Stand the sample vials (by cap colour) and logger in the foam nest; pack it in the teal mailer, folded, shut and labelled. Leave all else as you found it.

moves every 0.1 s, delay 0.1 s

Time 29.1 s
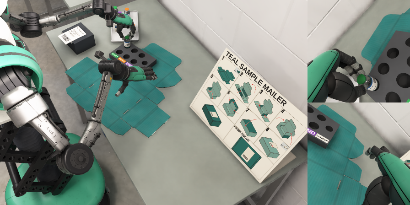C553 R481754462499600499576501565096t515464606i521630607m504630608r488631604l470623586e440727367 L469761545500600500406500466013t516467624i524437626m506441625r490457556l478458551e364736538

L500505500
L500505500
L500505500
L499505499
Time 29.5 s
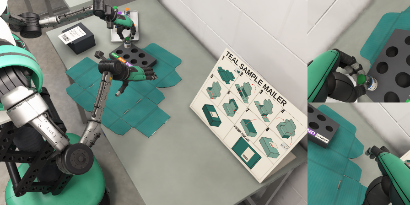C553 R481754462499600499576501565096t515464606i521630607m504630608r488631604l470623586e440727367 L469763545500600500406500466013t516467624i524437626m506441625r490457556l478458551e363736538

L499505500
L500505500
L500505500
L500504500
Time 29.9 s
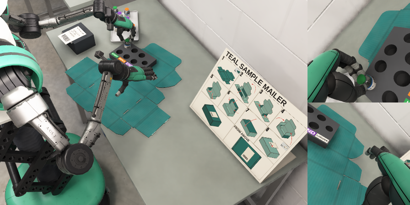C553 R481754462499600499576501565096t515464606i521630607m504630608r488631604l470623586e440727367 L469765545500600500406500466013t516467624i524437626m506441625r490457556l478458551e363737537

L500502500
L500501500
hold
hold
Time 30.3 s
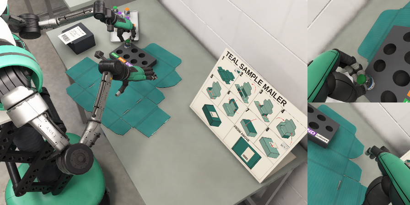C553 R481754462499600499576501565096t515464606i521630607m504630608r488631604l470623586e440727367 L469766545500600500406500466013t516467624i524437626m506441625r490457556l478458551e363737537

Lt501497499i500503499m500501500
Lt500499500i500499500m500500501
Lt500501500m500499500
Lt500501500i500498500m500497500
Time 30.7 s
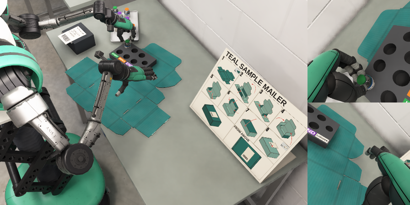C553 R481754462499600499576501565096t515464606i521630607m504630608r488631604l470623586e440727367 L469766545500600500406500466014t516468624i524436626m506441625r490457556l478458551e362737537

Lt500502500i500498500m500496500
Lt500503500i500497500m500496500
Lt500509500i500492500m500488501r500502503l500501503
Li500494500m500486501r500503504
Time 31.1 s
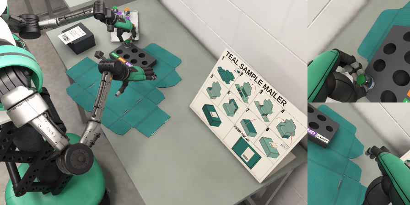C553 R481754462499600499576501565096t515464606i521630607m504630608r488631604l470623586e440727367 L469767545500600500406500466021t515471624i524433626m506438625r490457556l478458551e362737537

Lt500506500r500502507l501502506
Lm501498500l500501503
Lm501502500r500500504l500500503
Ll500500502
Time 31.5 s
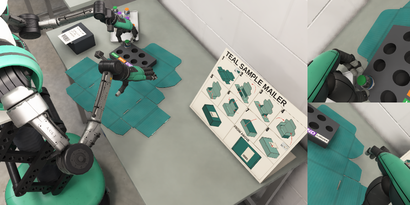C553 R481754462499600499576501565096t515464606i521630607m504630608r488631604l470623586e440727367 L469767545500600500406500466036t515478624i524428626m506426626r490460563l478460556e362737537

Lr500500502
hold
Ll501500501
Lr500500501
L500491500l500501501
L500477500l500501501
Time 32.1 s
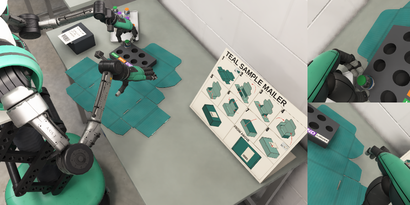C553 R481754462499600499576501565096t515464606i521630607m504630608r488631604l470623586e440727367 L469766545500600500406500466036t515478624i524428626m507428626r490460566l479460559e362737537

L501471508
L504477521500501500500
L507487536
L510496547500501500500
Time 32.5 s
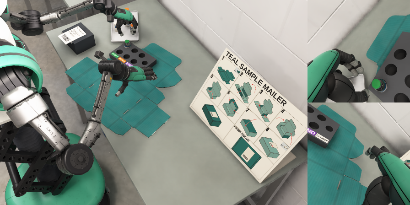C553 R481754462499600499576501565096t515464606i521630607m504630608r488631604l470623586e440727367 L470756551500600500406500467036t515478624i524428626m507428626r490460566l479461560e365734540

L511501553500501500500
L511502554
L508502542500501499500
L503501520
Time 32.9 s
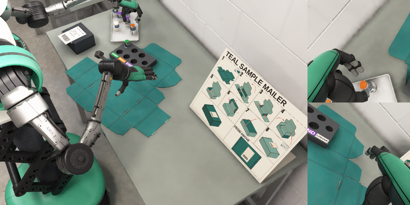C553 R481754462499600499576501565096t515464606i521630607m504630608r488631604l470623586e440727367 L475757572499600500405499469036t515478624i524428626m507428626r490460566l479461560e371727545

hold
L499499500
hold
L500507500
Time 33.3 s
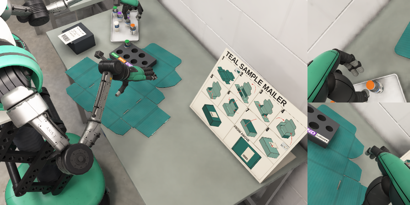C553 R480754462499600499576501565096t515464606i521630607m504630608r488631604l470623586e440727367 L475757575500600500405500469036t515478624i524428626m507428626r490460566l479461560e372725546

L499519500
L499525500
L499524500
L500516500
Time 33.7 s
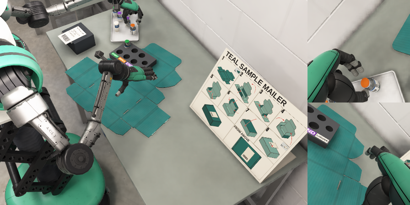C553 R481754462499600499576501565096t515464606i521630607m504630608r488631604l470623586e440727367 L475765575500600500405500469036t515478624i524428626m507428626r490460566l479461560e371727545

L499507500
hold
L500500500
hold
hold
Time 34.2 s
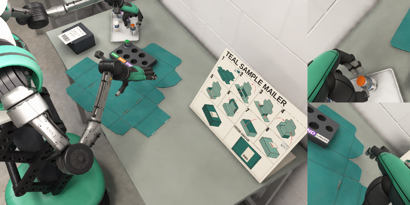C553 R481754462499600499576501565096t515464606i521630607m504630608r488631604l470623586e440727367 L475768575500600500405500469036t515478624i524428626m507428626r490460566l479461560e371728544

Lt500495500i500506500m500506500
hold
Lt500495500i500506500m500506500
Lt500496500i500506500m500506500
Lt500496500i500506500m500506500
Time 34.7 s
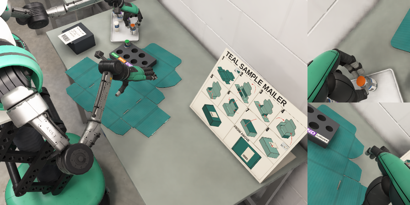C553 R481754462499600499576501565096t515464606i521630607m504630608r488631604l470623586e440727367 L475768575500600500405500469025t515474624i524434626m507434626r490460566l479461560e371728544

Lt500496500i500506500m500506500
Lt500498500i500506500m500506500
Lt500501499i500507499m500501499
Lt500496499i499503499m499503498
